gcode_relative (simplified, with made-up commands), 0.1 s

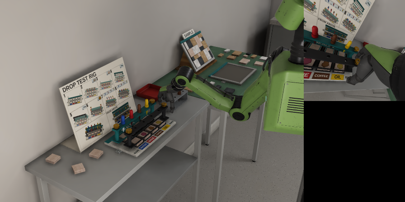R 552 -347 98, 1 0 -100, 76 -65 1, 49, tips 15 5 124, 15 95 125, 7 44 74, -10 40 66. Base. Camera 214 1194 972, 23 -85 -47, -97 -25 0

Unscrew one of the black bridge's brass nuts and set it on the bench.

G91 G1 X-8.3 Y0.5 Z0.2 A0.0 B-0.1 C-1.0 S45.5
M100 (base) 0.2 0.0 0.1
